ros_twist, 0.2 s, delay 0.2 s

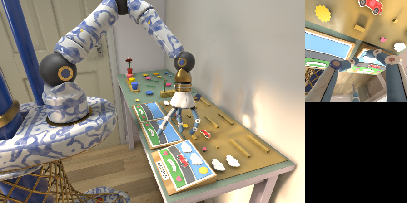R 453 -129 61, -11 -23 -97, -11 -97 24, 83, tips 0 -1 143, 31 18 147, -97 56 127. Base. Camera 191 -660 470, 25 86 -44, 96 -29 -3

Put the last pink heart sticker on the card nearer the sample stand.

twist: {linear: {x: 0.078, y: -0.113, z: -0.080}, angular: {x: -0.05, y: -0.07, z: -0.05}}
gripper: {position: 0.083}
thumb: {thumb_x: 0.000, thumb_y: 0.000, thumb_z: 0.000}
index: {index_x: 0.000, index_y: 0.000, index_z: 0.000}
middle: {middle_x: 0.000, middle_y: 0.000, middle_z: 0.000}
cmd_vel: {linear: {x: 0.000, y: 0.000}, angular: {z: 0.00}}
